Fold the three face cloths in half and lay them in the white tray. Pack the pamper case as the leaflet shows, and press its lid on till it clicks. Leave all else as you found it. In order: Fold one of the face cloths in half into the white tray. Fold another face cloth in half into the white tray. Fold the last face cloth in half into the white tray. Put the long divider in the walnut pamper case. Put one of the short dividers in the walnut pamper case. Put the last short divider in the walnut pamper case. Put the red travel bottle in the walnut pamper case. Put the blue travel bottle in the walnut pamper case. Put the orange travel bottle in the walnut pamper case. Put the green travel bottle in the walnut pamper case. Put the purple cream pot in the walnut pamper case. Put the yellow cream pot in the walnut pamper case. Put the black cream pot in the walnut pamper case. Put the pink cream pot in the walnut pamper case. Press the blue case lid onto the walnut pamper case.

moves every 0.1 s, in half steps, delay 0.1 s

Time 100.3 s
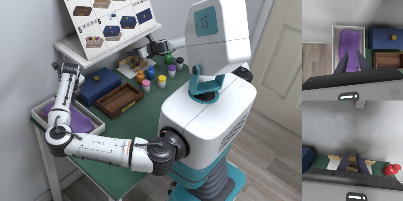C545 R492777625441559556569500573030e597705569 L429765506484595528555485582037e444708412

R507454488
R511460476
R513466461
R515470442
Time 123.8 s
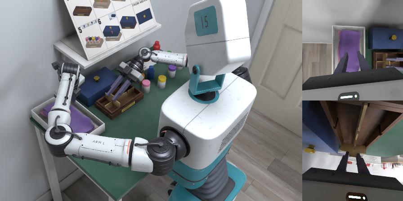C545 R471780533443553437574499433030e583741559 L429765506484595528555485582037e444708412

R500510500
R500510500
R500508500
R500506500
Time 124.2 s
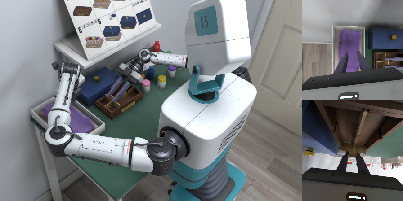C545 R471782533443553437574499433030e582742558 L429765506484595528555485582037e444708412

R500504500
hold
hold
R500504500
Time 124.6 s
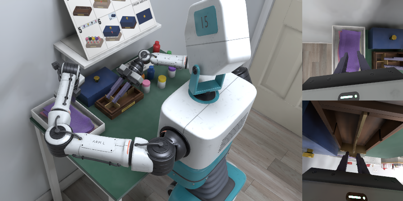C545 R471783533443553437574499433030e582742558 L429765506484595528555485582037e444708412

R500508500
R500508500
R500506500
R500506500
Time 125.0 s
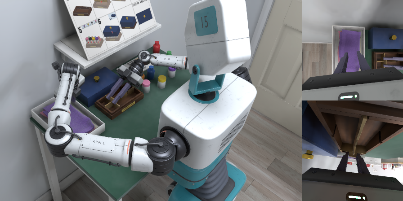C545 R471784533443553437574499433030e582742558 L429765506484595528555485582037e444708412

R500506500
hold
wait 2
R500504500
R500502500501500499514
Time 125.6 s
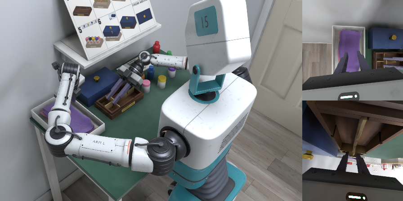C545 R471784533443553437574500433030e582743558 L429765506484595528555485582037e444708412

R500500500
R501500501499498499500
hold
hold
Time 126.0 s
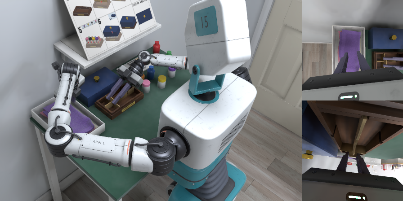C545 R471784533444553437575499433042e582742558 L429765506484595528555485582037e444708412

hold
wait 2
R500488500
R500476500
R500466503500502500500
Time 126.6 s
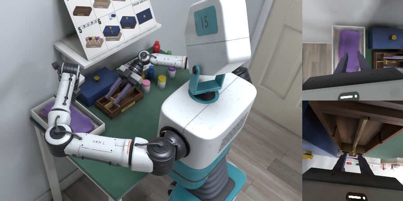C545 R471783533444553436575499433044e582741559 L429765506484595528555485582037e444708412

R501466504500506500500
R504470507500516500500
R508476512500524500500
R515482516500528500500
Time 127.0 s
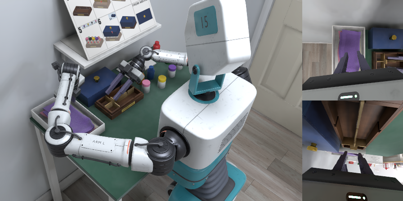C545 R472776534439553442568499427044e589739561 L429765506484595528555485582037e444708412

R518484519500530500500
R521486522500532500500
R520488525501530501500
R522490526501530501500
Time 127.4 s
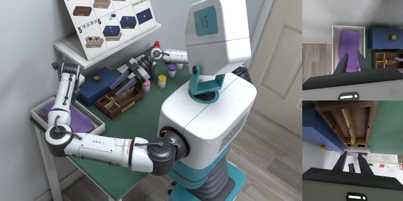C545 R475772538428553456552500415044e599736563 L429765506484595528555485582037e444708412

R523492530500530500500
R523492536499530499500
R526496539499530499500
R527494543500530500500
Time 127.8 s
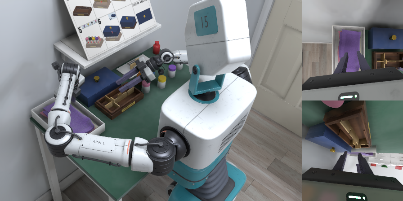C545 R481770546419554476528500404044e612730564 L429765506484595528555485582037e444708412

R530494546500530500500e540478498
R531494548499530501500
R534496551499530501500
R534498553500532500500
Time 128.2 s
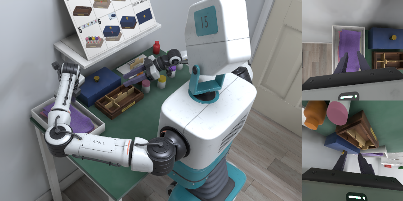C545 R488769556415553495505500400044e621726563 L429765506484595528555485582037e444708412

R535498555500532500500
R535498555500530500500
R535500558500530500500
R535502563500532500500
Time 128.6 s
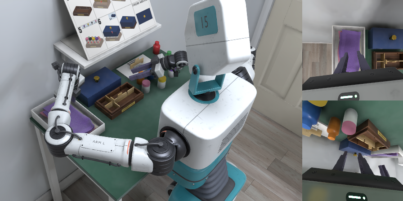C545 R495769568416553515482500402044e627726561 L429765506484595528555485582037e444708412

R535504569500532500500
R534504575500530500500
R530504579500530500500e504496499
R526506577501532499500e496502501
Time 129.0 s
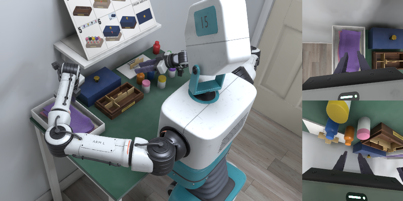C545 R503769584422553534459500409044e630725559 L429765506484595528555485582037e444708412

R520508574501530499500
R510512570500526500500
R501516568500524500500
R486522570500520500500
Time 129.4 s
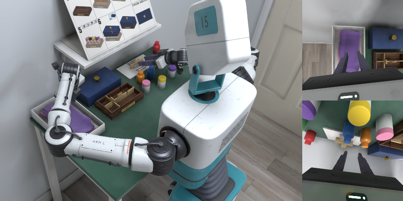C545 R507772600432553550441500419044e626730560 L429765506484595528555485582037e444708412

R476528574500514500500
R471534566500512500500
R471534551500510500497
R476530533501506499500
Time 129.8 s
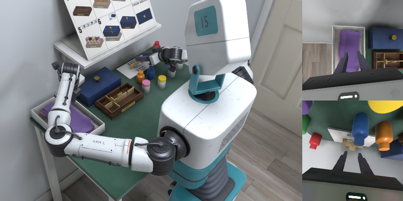C545 R501778615438553557432499427044e615737560 L429765506484595528555485582037e444708412

R482526519501502499495
R488522508
R493518504
R497514503
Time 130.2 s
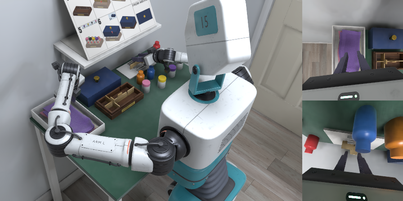C545 R498783619439553559431500428039e611740560 L429765506484595528555485582037e444708412

R499510499
hold
hold
R500500500501500501461
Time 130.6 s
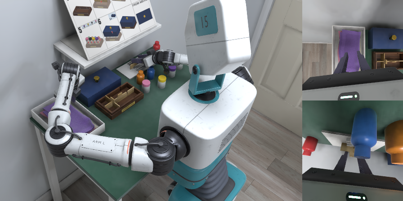C545 R497785619439553559431500428039e611741559 L429765506484595528555485582037e444708412

hold
hold
hold
hold
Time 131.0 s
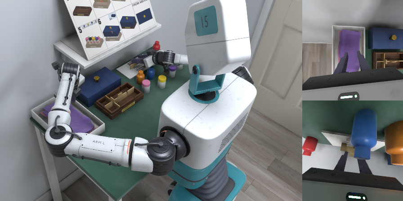C545 R497785619439553559431500428039e611741559 L429765506484595528555485582037e444708412

hold
hold
hold
hold
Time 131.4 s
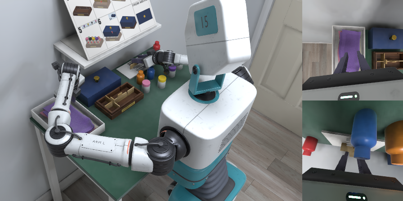C545 R497785619439553559431500428030e611741559 L429765506484595528555485582037e444708412

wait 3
R501494501
R500488500
R499480501e503484509
R501476499
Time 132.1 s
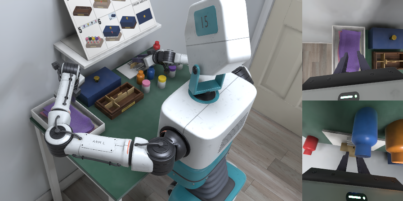C545 R498784620439553559431500428030e611740560 L429765506484595528555485582037e444708412

R512474489
R522472479
R528470471499498499500
R532464467
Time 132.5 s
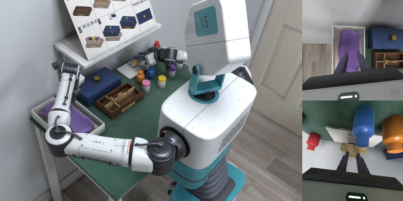C545 R501777616439553559431500428030e617736561 L429765506484595528555485582037e444708412

R529454467499498501500
R522448468499496501500
R515462464500490500500
R504478455500484500500
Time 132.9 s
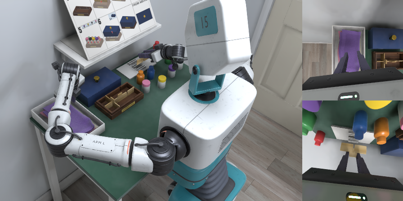C545 R507767609437553557433500426030e625729561 L429765506484595528555485582037e444708412

R491490443500478500500
R480494431500474500500
R474498426500474500500
R473498427500474500500
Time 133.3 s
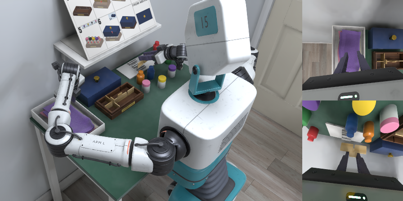C545 R504765595428553546447500415030e628727560 L429765506484595528555485582037e444708412

R472500435500474500500
R476500443500474500500e498488504
R480500450499474501500
R483502453499474501500
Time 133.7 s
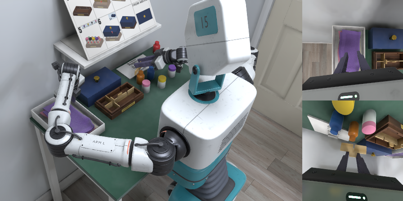C545 R499765581421553531464501407030e627725561 L429765506484595528555485582037e444708412

R486506456499474499500
R487506457499474499500
R487504460500474500500
R486506461500474500500
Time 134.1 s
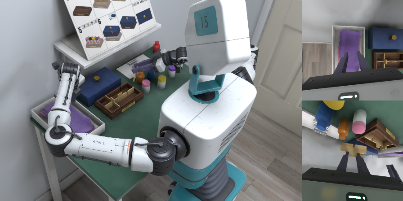C545 R496766571417553514483500401030e627724561 L429765506484595528555485582037e444708412

R487508463500474500500
R487508466500474500500
R487508468500474500500
R485508473500474500500
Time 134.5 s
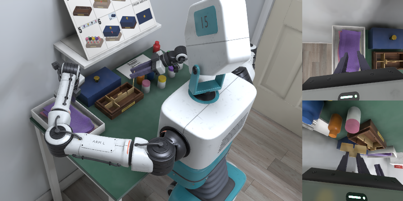C545 R493768564415553497503500400030e624724563 L429765506484595528555485582037e444708412

R487508474500474500500
R487510474500474500500
R487512477500474500500
R487512477500474500500
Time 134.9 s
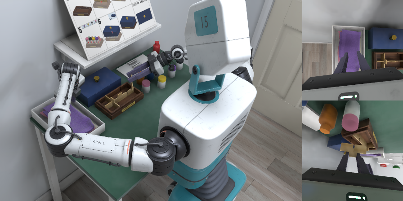C545 R490770558418553481523500403030e619727563 L429765506484595528555485582037e444708412

R489512480500474500500
R491512481500474500500
R493512484500474500500
R498510489501476501500
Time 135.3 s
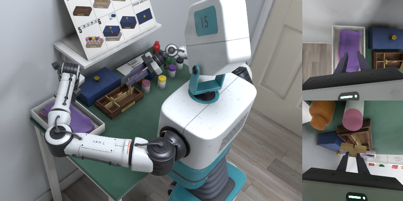C545 R487772554423553464542499409030e612732563 L429765506484595528555485582037e444708412

R500508492501476501500
R500508492500474500500
R500504494499474499500
R502504496500476497500
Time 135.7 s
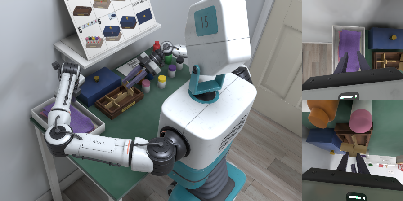C545 R487774552431553450559500419030e604735563 L429765506484595528555485582037e444708412

R500504497501476499500
R500502497500480500500
R501502499500484500500
R501502499500488500500
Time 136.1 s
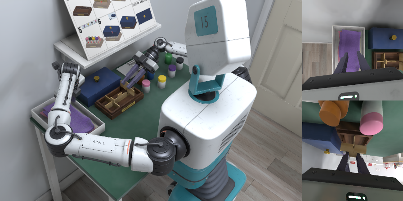C545 R487775551441553439572499430030e596736563 L429765506484595528555485582037e444708412

R500500500
hold
hold
R500500500
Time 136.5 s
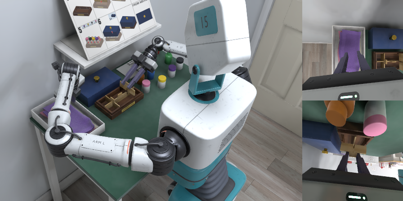C545 R487775551443553437574499433030e594736563 L429765506484595528555485582037e444708412

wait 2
R500504500
R500506500
R500510500
R500510500
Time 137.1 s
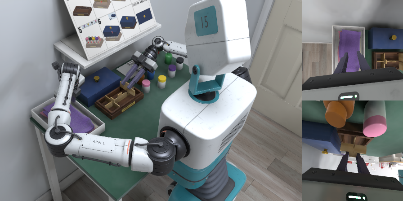C545 R487776551443553437574499433030e594736563 L429765506484595528555485582037e444708412

R499510499
R499510499
R500508500
R500506500
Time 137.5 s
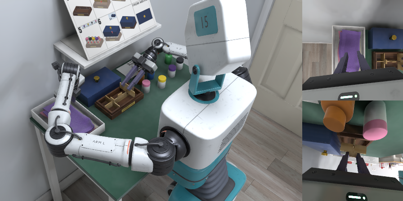C545 R487778551443553437574499433030e594737562 L429765506484595528555485582037e444708412

hold
hold
hold
R500502500
R500506500
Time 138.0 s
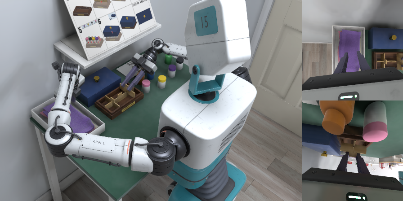C545 R487779551443553437574499433030e594737562 L429765506484595528555485582037e444708412

R500512500
R500514500
R501512501
R501510501
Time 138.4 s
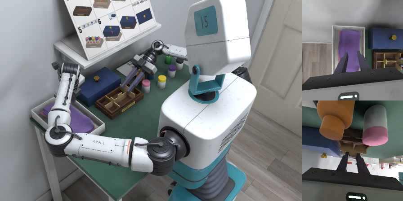C545 R487781551443553437574499433030e593738562 L429765506484595528555485582037e444708412

R500508500
R500508500
hold
hold
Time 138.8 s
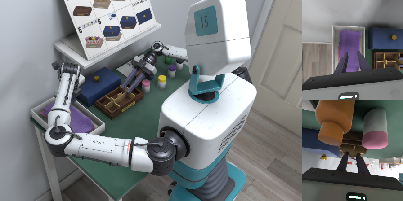C545 R487783551443553437574499433030e593739562 L429765506484595528555485582037e444708412

hold
R500502500
hold
R500506500
R500508500
R500508500
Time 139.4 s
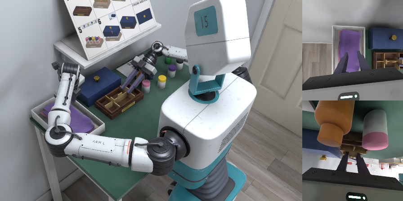C545 R487784551443553437574499433030e593739561 L429765506484595528555485582037e444708412

R500506500
hold
R500504500
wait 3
R500502500
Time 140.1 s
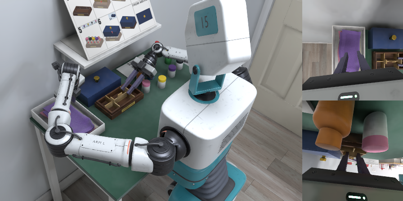C545 R487784551443553437574499433030e593739561 L429765506484595528555485582037e444708412

R500500500
hold
R500498500
R500498500500500500514
hold
R500500500
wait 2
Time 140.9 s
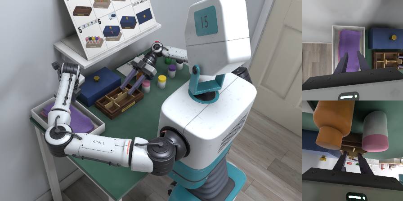C545 R487784551443553437574499433044e593739561 L429765506484595528555485582037e444708412

hold
hold
R503480503
R507464507504500502500
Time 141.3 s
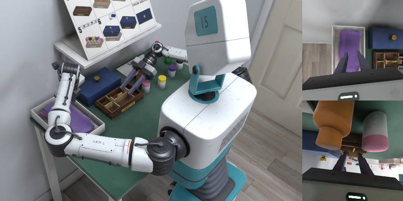C545 R487784551443553437574499433044e593739562 L429765506484595528555485582037e444708412

R511466512514504506500
R514476515524508511500e556476510
R519482515528510512500
R521486513528510512500
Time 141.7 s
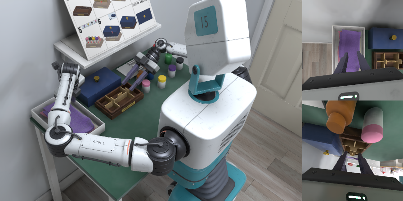C545 R490777554438557447571513431044e604734564 L429765506484595528555485582037e444708412

R521490513526510514500
R522490515526508514500
R521490516528506509500
R519492520528502507500
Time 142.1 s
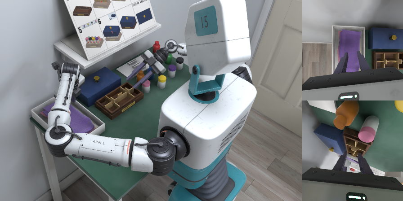C545 R495774557429560464564534431044e617729563 L429765506484595528555485582037e444708412

R519494523528496504500
R519494526530490500500
R517492527530488497500
R517494527531490495500
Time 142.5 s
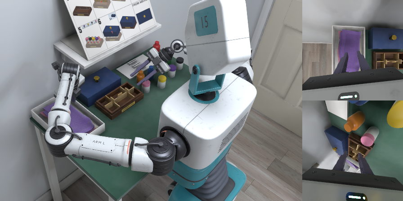C545 R499773562429566476566550443044e621725563 L429765506484595528555485582037e444708412

R517492527530490497500
R519494529530488497500
R520494533530488497500
R517494533530490497500
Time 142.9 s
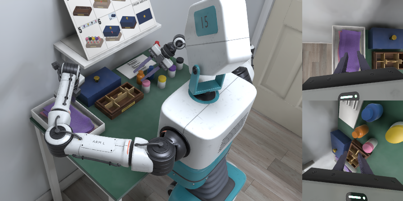C545 R503772568432572485570558460044e622723563 L429765506484595528555485582037e444708412

R519494535530490497500
R520494536531488498500
R519494537531488498500
R520494539531490495500
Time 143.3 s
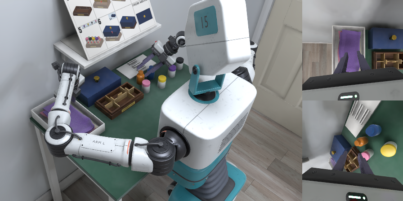C545 R507770577434575498574565483044e626719563 L429765506484595528555485582037e444708412

R520494539531490495500
R520494542530490497500
R521494543530490497500
R521496543530490497500
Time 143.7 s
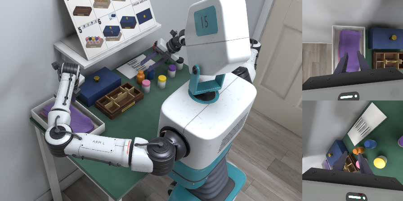C545 R512768586436576511577564505044e629717562 L429765506484595528555485582037e444708412

R523496545529490492500
R522496547526490490500
R524496555525490485500
R526498560525492480500
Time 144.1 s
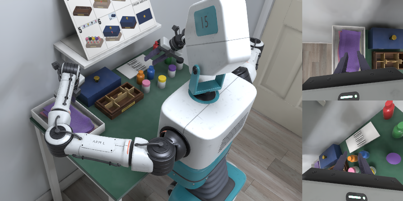C545 R517768596440576522579556524044e630716562 L429765506484595528555485582037e444708412

R528498565525492480500
R526498569523492478500
R524498573523494478500
R524498576523494478500
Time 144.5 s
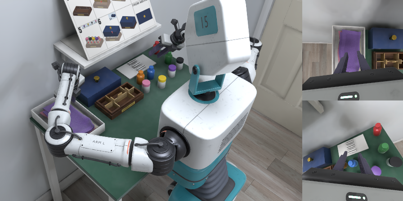C545 R523767611451580533585537538044e626717563 L429765506484595528555485582037e444708412

R524498579523492478500
R523498580525492480500e476498509
R520502580520496481500
R517506577515498484500
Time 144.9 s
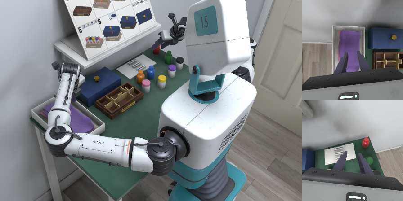C545 R528767629461581545587515548044e620717565 L429765506484595528555485582037e444708412

R513516573510500485500
R511522567507502488500
R507520554506502492500
R504516537503502494500
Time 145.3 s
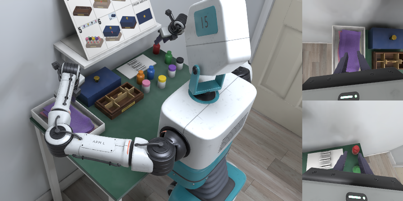C545 R531770644470581550587502548044e611719567 L429765506484595528555485582037e444708412

R502508520503502497500
hold
hold
hold
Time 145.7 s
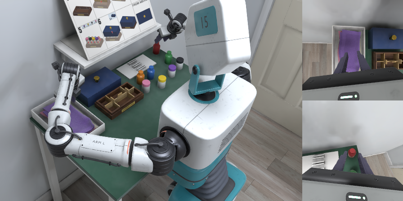C545 R531772648472581552588500548044e610719567 L429765506484595528555485582037e444708412

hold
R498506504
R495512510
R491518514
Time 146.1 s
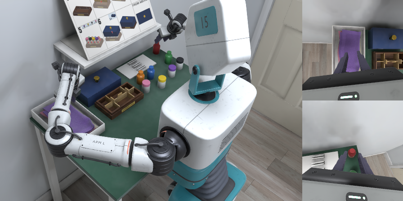C545 R530773649472581552588500548044e608720567 L429765506484595528555485582037e444708412

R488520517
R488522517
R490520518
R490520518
